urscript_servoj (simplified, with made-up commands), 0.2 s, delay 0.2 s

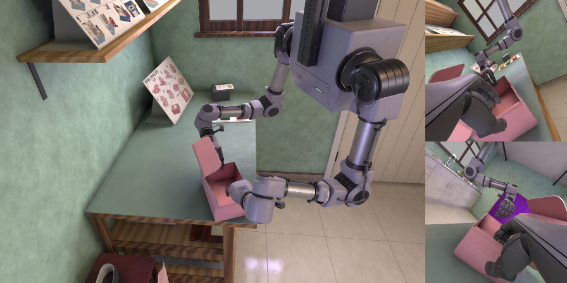R joints -2 15 103 80 -91 -79, 365 -142 868, 0 47 -88, 1 88 47, 38, tips 15 21 124, 23 76 125, 5 73 125, -13 74 121, -34 75 109. L joints -4 5 116 66 -100 -70, 350 105 908, 0 -37 -93, 1 93 -37, 30, tips 15 -24 125, 22 -70 125, 5 -69 126, -13 -70 122, -33 -71 109. Torso joints 532. Base. Camera 614 743 1653, -20 -79 -58, -96 28 -4
right: servoj([-0.0366, 0.2544, 1.7942, 1.3895, -1.5875, -1.3815])
right: rq_move(153)
right: set_thumb([0.015, 0.021, 0.124])
right: set_index([0.023, 0.076, 0.125])
right: set_middle([0.005, 0.073, 0.125])
right: set_ring([-0.013, 0.074, 0.121])
right: set_little([-0.034, 0.075, 0.109])
left: servoj([-0.0658, 0.0927, 2.0277, 1.1512, -1.7382, -1.2150])
left: rq_move(174)
left: set_thumb([0.015, -0.024, 0.125])
left: set_index([0.022, -0.070, 0.125])
left: set_middle([0.005, -0.069, 0.126])
left: set_ring([-0.013, -0.070, 0.122])
left: set_little([-0.033, -0.071, 0.109])
set_torso([0.532])
set_base([0.000, 0.000, 0.0000])

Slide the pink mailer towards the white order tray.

right: servoj([-0.0375, 0.2282, 1.7985, 1.3645, -1.5938, -1.3793])
right: rq_move(155)
right: set_thumb([0.015, 0.022, 0.124])
right: set_index([0.023, 0.073, 0.125])
right: set_middle([0.005, 0.073, 0.126])
right: set_ring([-0.013, 0.073, 0.121])
right: set_little([-0.033, 0.074, 0.109])
left: servoj([-0.0807, 0.0955, 1.9826, 1.1446, -1.7108, -1.2702])
left: set_index([0.022, -0.069, 0.126])
left: set_middle([0.005, -0.070, 0.126])
